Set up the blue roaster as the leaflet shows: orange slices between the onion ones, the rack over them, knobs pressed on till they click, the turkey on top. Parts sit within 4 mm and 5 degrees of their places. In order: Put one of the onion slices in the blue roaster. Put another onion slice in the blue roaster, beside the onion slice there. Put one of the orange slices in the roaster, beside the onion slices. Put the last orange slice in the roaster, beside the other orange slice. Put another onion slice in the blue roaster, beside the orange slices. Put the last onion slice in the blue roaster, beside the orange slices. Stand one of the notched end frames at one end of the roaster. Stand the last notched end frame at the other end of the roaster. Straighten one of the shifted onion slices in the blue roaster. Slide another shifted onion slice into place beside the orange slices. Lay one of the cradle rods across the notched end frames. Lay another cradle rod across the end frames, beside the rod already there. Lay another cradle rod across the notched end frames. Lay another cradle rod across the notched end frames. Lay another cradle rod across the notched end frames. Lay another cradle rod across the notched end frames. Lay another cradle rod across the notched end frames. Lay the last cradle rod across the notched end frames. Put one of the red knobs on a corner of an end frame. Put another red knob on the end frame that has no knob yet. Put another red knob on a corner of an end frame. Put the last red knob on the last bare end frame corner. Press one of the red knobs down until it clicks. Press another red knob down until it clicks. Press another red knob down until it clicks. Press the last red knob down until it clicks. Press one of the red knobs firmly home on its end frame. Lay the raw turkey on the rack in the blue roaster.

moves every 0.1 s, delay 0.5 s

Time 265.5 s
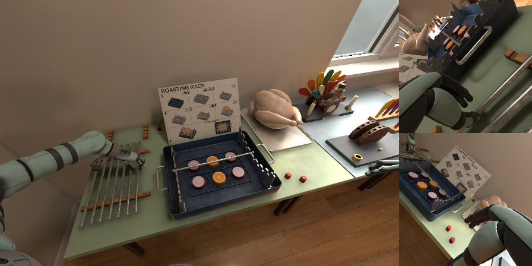C543 R616594298481598501459491591080t512493604i517585605m503585606e630580210 L426646352500600500403500476018t513477605i518445605m504446605e383574285 E516537

hold
hold
L499499499t501490499i500504500m500506498
Li500507498m500507497
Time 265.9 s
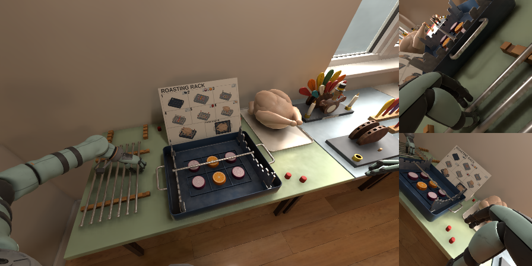C543 R616594298481598501459491591080t512493604i517585605m503585606e630580210 L427652353500600500403500476018t513477605i518445605m504446605e385578286 E516537

Lt501490498i500507498m500507497
Lt501488497i500507498m500506497
Lt501488496i499507497m500506496
Lt500488496m500506496
Lt500487496
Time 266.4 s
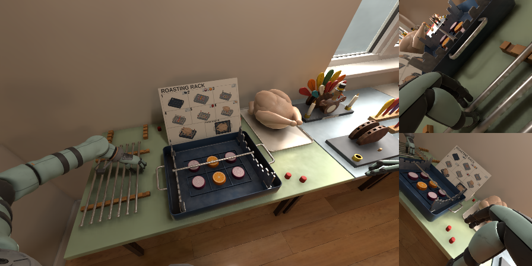C543 R616594298481598501459491591080t512493604i517585605m503585606e630580210 L427652352500600500403500476018t513476605i518445605m504446605e385578286 E516537

Lm500506497
hold
hold
L500485499
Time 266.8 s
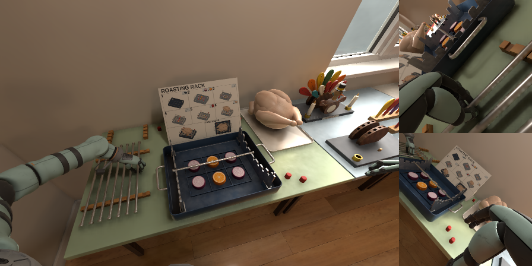C543 R616594298481598501459491591080t512493604i517585605m503585606e630580210 L426652352500600500403500476005t513470605i518452604m504452602e385578286 E516537

L501471499e493479501
L502458499500499500500
L504447499500498500500
L509444499499496500500
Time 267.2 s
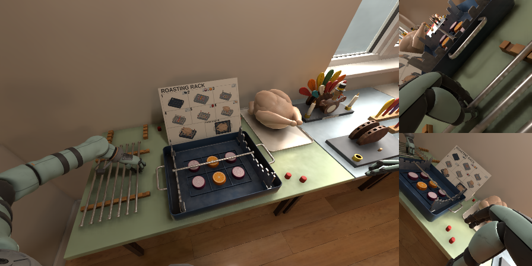C543 R616594297481598501459491591080t512493604i517585605m503585606e630580210 L426652352500600500403500476005t513470605i517453603m503453601e385578286 E516537

L516447498499493499500
L526455498500488499500
L533466498500483499500
L537479498499481499500
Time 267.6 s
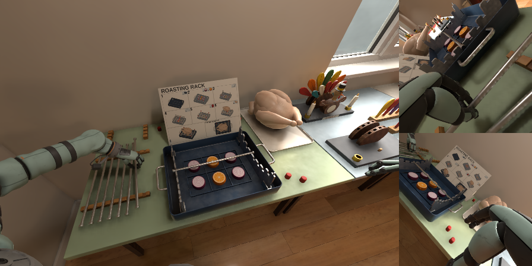C543 R616594297481598501459491591080t512493604i517585605m503585606e630580209 L427644352500600500403500476005t513470605i517452603m503453601e382570285 E516537

L538491497499481499500
L538498497500481499500
L538502497500481499500
L539504497500482499500
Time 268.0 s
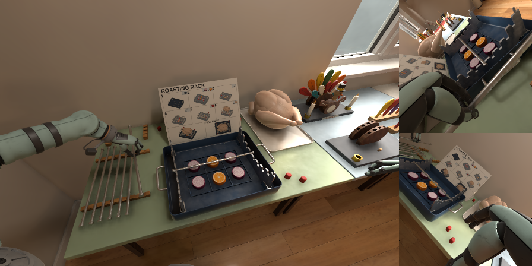C543 R616594298481598501459491591080t512493604i517585605m503585606e630580210 L434620352499600500407500464004t513470605i517452603m503453601e379556284 E516537

L539503497500481499500
L538503497500481499500
L538504497501481499500
L538504498501480499500
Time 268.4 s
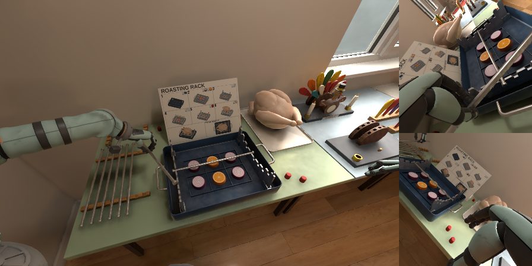C543 R616594298481598501459491591080t512493604i517585605m503585606e630580210 L450615351500600499421500439004t513470605i517452603m503453601e381554288 E516537

L538504498500480499500
L538504497500481500500
L538504497500481500500
L538504497500481500500
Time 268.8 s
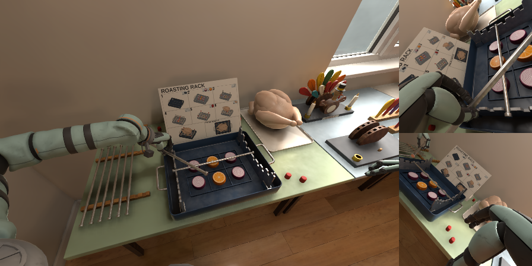C543 R616594298481598501459491591080t512493604i517585605m503585606e630580210 L468618351501600499441500419004t513470605i517452603m503454601e389562297 E516537

L538504497500481500500
L538504496500481499500
L537506496500481499500
L536509497499481500500e553510506
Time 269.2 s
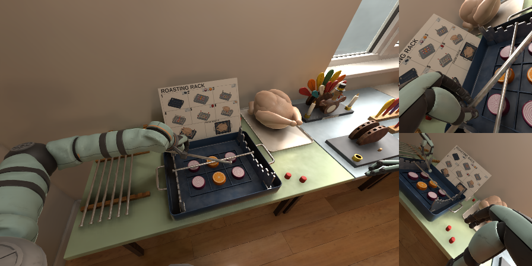C543 R616594297481598501459491591080t512493604i517585605m503585606e630580209 L485620350503600500467501406004t513470605i517452603m503454601e403573307 E516537

L534513497499483500500e550509502
L521518497500489500500e533511498
L507521498500495500500e514511496
L500514499e505507497
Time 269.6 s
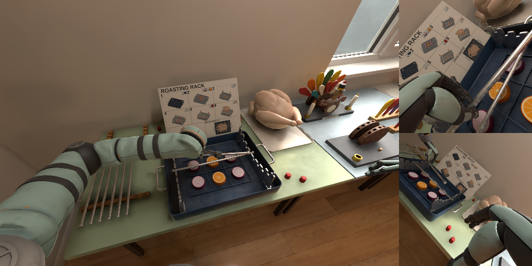C543 R616594297481598501459491591080t512493604i517585605m503585606e630580209 L500622349504600501492501400004t513470605i517452603m503454601e424581314 E516537

Le502502498
hold
L499498498
hold
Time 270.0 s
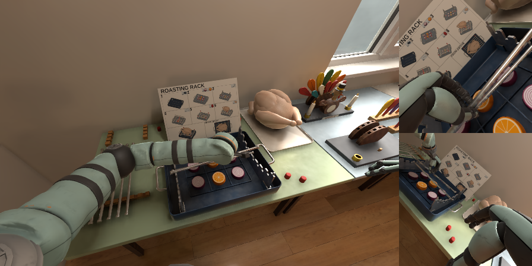C543 R616594297481598501459491591080t512493604i517585605m503585606e629580209 L515629349504600501520500402004t513470605i517452603m503454601e443586315 E516537

hold
L498499500
hold
hold
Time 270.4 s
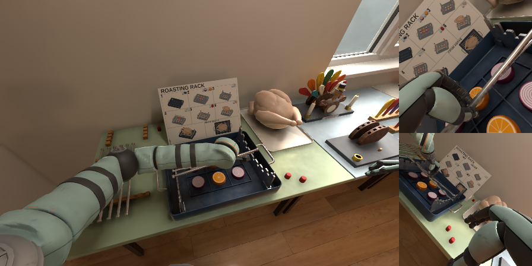C543 R616594297481598501459491591080t512493604i517585605m503585606e630580209 L516633349504600501521500402004t513470605i517452603m503454601e445588314 E516537

hold
L500503499500503501500
L501509499500506502500
L500513499500505502500
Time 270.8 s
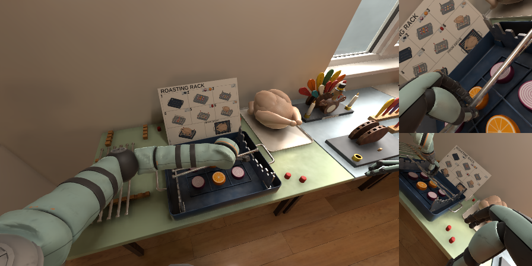C543 R616594297481598501459491591080t512493604i517585605m503585606e629580209 L516633349504600501521500402004t513470605i517452603m503454601e444588314 E516537

L499514499500503501500
L499514499
L499512500
L499507499500500500500
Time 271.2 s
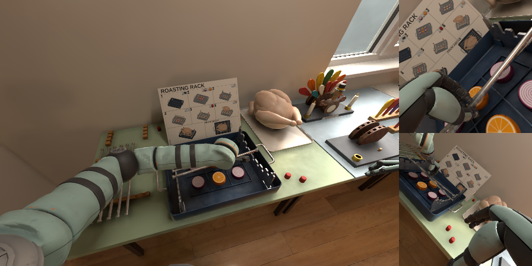C543 R616594297481598501459491591080t512493604i517585605m503585606e630580209 L516634349504600501520500402004t513470605i517452603m503454601e444588314 E516537

hold
hold
Lt500490497i500504498m500504498
L499498499t500497499i500502499m500501499
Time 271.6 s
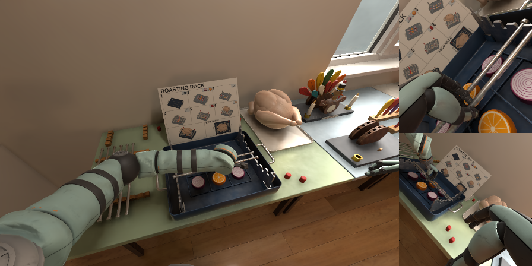C543 R616594297481598501459491591080t512493604i517585605m503585606e629580209 L516642349501600500514500401004t513470605i517452603m503454601e445590313 E516537

L499496499t500501500i500499500m500499500
L499492499t500501500i500499500
L497478499500501500500t500502500i500498500m500499500e497490506
L493465499500503500500t500502500i500498500m500498500e491484509
L481465500499508500500t500506500i500496501m500495502
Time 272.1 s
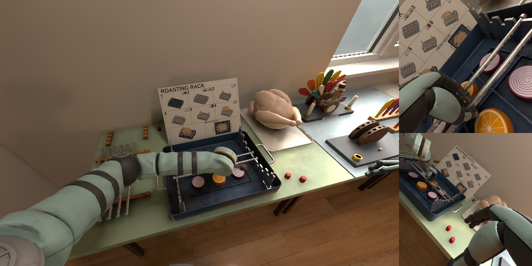C543 R616594297481598501459491591080t512493604i517585605m503585606e629580209 L516644349501600500514500401004t513470605i518452603m503453601e445591312 E516537

L467472501499513501500t499504500i500496502m500495503
L459483501499516501500t499502499m501497503
L456492500499518501500i500499501m501498502
L456496500499519501500
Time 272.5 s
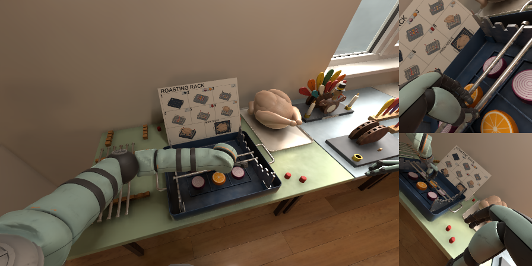C543 R616594297481598501459491591080t512493604i517585605m503585606e629580209 L516639348501600500513500401008t514472605i518450603m503452601e444589313 E516537

L456497500498519501500m500499501
L456497501498518501500
L457497501499518501500
L456498500499518501500
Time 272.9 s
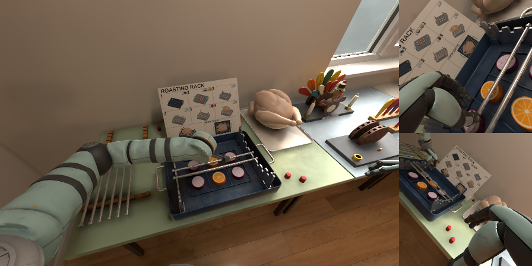C543 R616594297481598501459491591080t512493604i517585605m503585606e629580209 L504628349500600499495499400017t513476605i518446605m503447604e428582315 E516537

L456498500499518500500
L456497500498518500500
L456497500498519501500
L457498500499519501500
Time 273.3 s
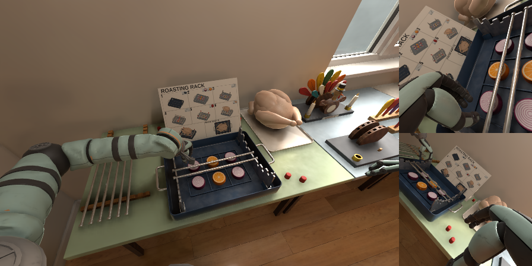C543 R616594297481598501459491591080t512493604i517585605m503585606e630580209 L483627349498600498464497407017t513476604i518446605m503446605e406575308 E516537

L457498501499518501500
L457497501499518501500
L457498500499519501500
L458498500499519501500
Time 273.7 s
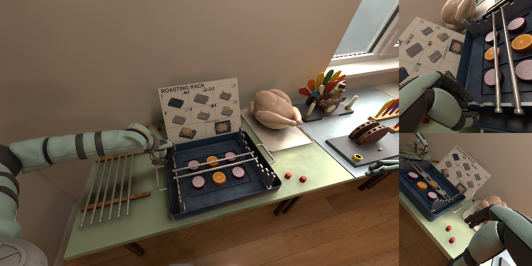C543 R616594298481598501459491591080t512493604i517585605m503585606e630580210 L464626350496600497439495421017t513476604i518446605m503446605e390565298 E516537

L458499500499519501500
L458507499499519501500
L460518499499517501500
L470531500499513501500
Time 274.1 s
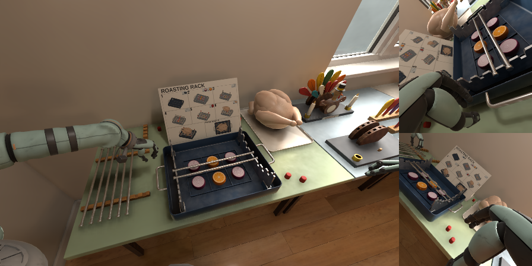C543 R616594298481598501459491591080t512493604i517585605m503585606e630580210 L445626350494600497420494440017t513476604i518446605m503446605e382554290 E516537

L481541500499509501500
L490537499500505501500
L497527498e506517505
L500513498
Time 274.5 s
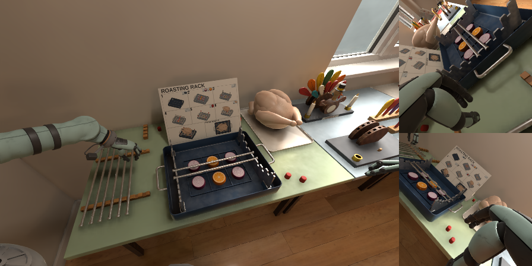C543 R616594298481598501459491591080t512493604i517585605m503585606e630580210 L426628351492600498407492465017t513476604i518446605m503446605e379553285 E516537

L501503499
hold
L500498499
L500499499
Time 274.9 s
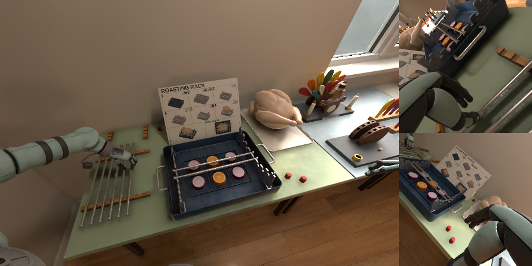C543 R616594298481598501459491591080t512493604i517585605m503585606e630580210 L419644350492600498403491476017t513476604i518446605m503446605e381565286 E516537

L500504500
L500509500
L501510499
L501509499
L500505499
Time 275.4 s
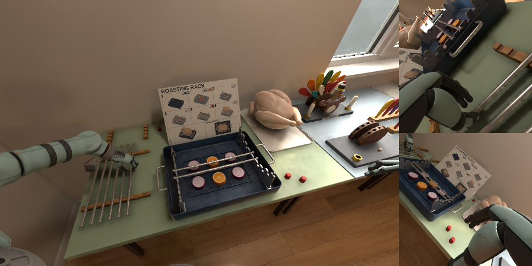C543 R616594298481598501459491591080t512493604i517585605m503585606e630580210 L419647351491600498403491476017t513476604i518446605m503446605e382567287 E516537

hold
hold
hold
hold
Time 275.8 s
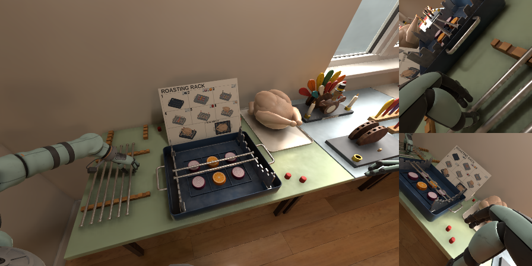C543 R616594298481598501459491591080t512493604i517585605m503585606e630580210 L419651351491600498403491476017t513476604i518446605m503446605e383569288 E516537

hold
L501498500
hold
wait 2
Lt500494500i501506499m500506498
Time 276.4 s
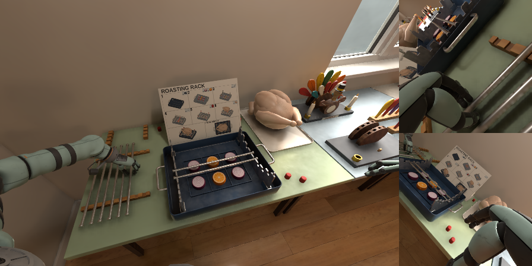C543 R616594298481598501459491591080t512493604i517585605m503585606e630580210 L419652351491600498403491476017t513476604i518446605m503446605e383571288 E516537

Lt501493499i500507498m500507497
Lt501492499i500507498m500507497
Lt501491498i499507497m500507496
Lt500491498i500507497m501506496
Lt500489497i500507497
Li500507497
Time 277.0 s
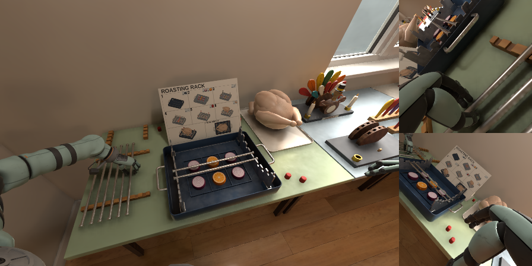C543 R616594298481598501459491591080t512493604i517585605m503585606e630580210 L419652351491600498403491476017t513476604i518446605m503446605e383571288 E516537

Lm500505498
hold
Li498507497m500504498
hold
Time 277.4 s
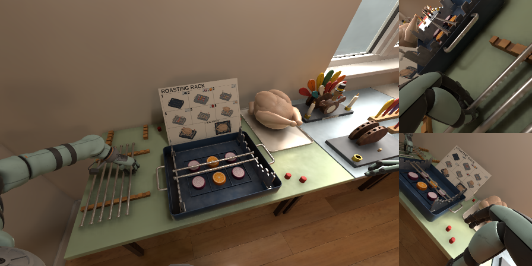C543 R616594298481598501459491591080t512493604i517585605m503585606e630580210 L419652351491600498403491476006t513472605i518453603m503453602e384571288 E516537

hold
L500487499
L501473499
L504460500500498500500
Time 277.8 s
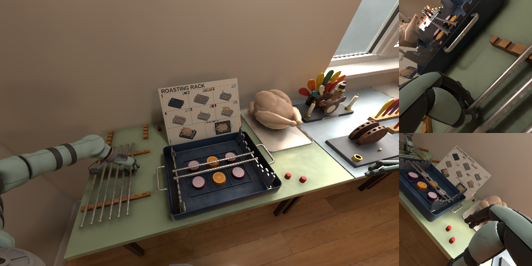C543 R616594298481598501459491591080t512493604i517585605m503585606e630580210 L419652351491600498403491476005t513472605i519454602m504454601e384571288 E516537

L508451500500496499500
L517449502500492499500
L526454504500488499500
L532467505500485499500
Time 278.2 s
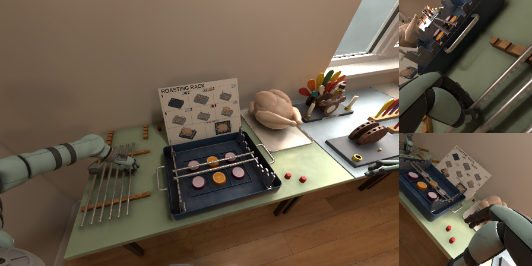C543 R616594298481598501459491591080t512493604i517585605m503585606e630580210 L419650351491600498403491476005t512472605i517455602m504455601e383569287 E516537

L536479505501483498500
L537489505501482498500
L538496505500481499500e509500514
L538498505501482499500e512505517
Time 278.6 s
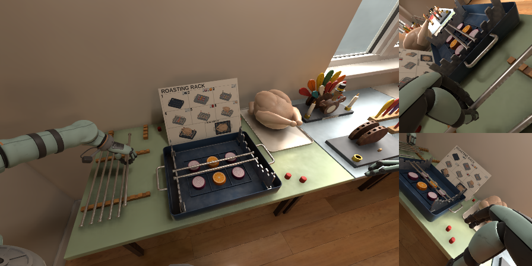C543 R616594298481598501459491591080t512493604i517585605m503585606e630580210 L422634351491600498405491472005t512472605i517455602m504455601e380557286 E516537

L538498505501482498500e513508518
L538498505501481498500
L538498505501482498500
L537497505502482499500
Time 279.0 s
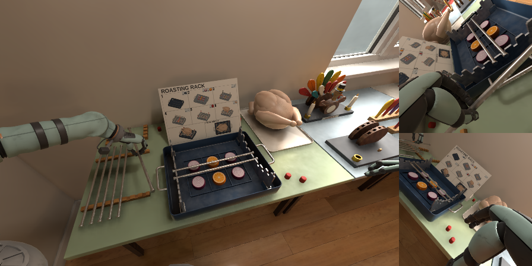C543 R616594298481598501459491591080t512493604i517585605m503585606e630580210 L436622354493600497414493450005t512472605i517455602m504455601e381552288 E516537

L537499505501481499500
L537498505501481498500
L537498505502481499500
L537499505501481499500
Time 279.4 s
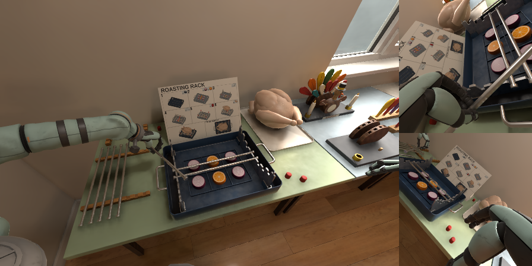C543 R616594297481598501459491591080t512493604i517585605m503585606e630580209 L453622356496600496431494428005t512472605i517455602m504455601e387555296 E516537

L537499505501482499500
L537499505501482499500
L537499504501482499500
L537499504501482499500
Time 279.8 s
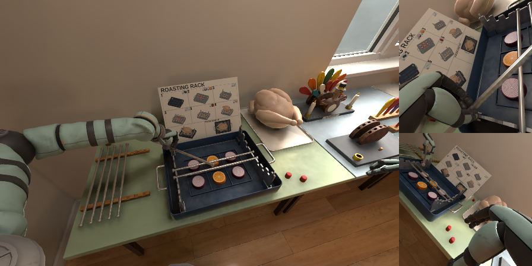C543 R616593297481598501459491591080t512493604i517585605m503585606e630579209 L472621359500600497457497410005t512472605i517455602m504455601e397562305 E516537

L537500504501481499500
L536504504501482499500
L532509504501484499500
L520516502500489500500
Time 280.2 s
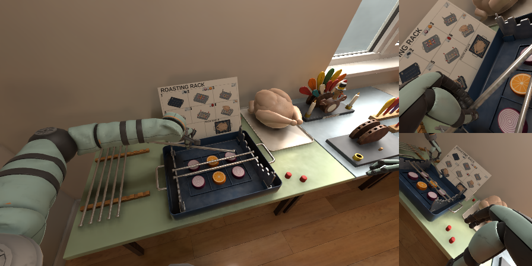C543 R616593297481598501459491591080t512493604i517585605m503585606e630579209 L489622362502600498484499401005t512472605i517455602m504455601e414568314 E516537

L507520500500495500500
L499513499
hold
hold
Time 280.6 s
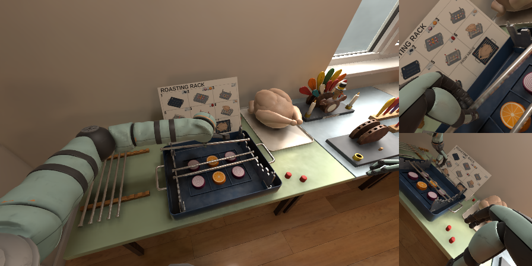C543 R616593297481598501459491591080t512493604i517585605m503585606e630579209 L506623365504600501511500401005t512472605i517455602m504455601e434573319 E516537

L499498499
L500500499
L500506500499499502500
L500513501499497503500
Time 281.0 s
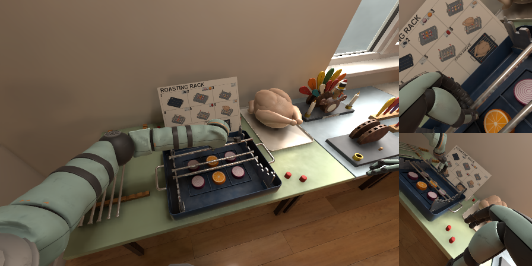C543 R616593297481598501459491591080t512493604i517585605m503585606e629579209 L511630366504600501522500402005t512472605i517455602m504455601e443577318 E516537

L500516501
L499515500500499501500
L499514499e507504497
L498512499e505503497
